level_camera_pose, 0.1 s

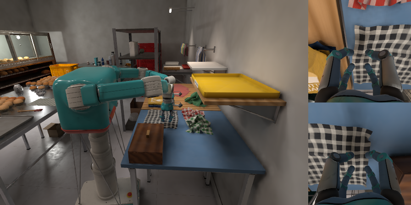R 77 510 951, -1 100 0, -79 -1 -61, 40, tips 0 -26 123, 26 0 123, 0 27 123, -27 0 123. L 112 514 1183, -1 100 0, 63 1 -78, 40, tips 0 27 124, 27 0 123, 0 -27 123, -27 0 123. Base. Camera 567, -1 38 93, 100 2 0
R519628488499600500421499439040t500500500i500500500m500500500r500500500 L528628546499600500563501422040t500500500i500500500m500500500r500500500 B500500500

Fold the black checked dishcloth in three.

R519630488499600500421499439040m500501501 L527631546500600500562500421040i501500500
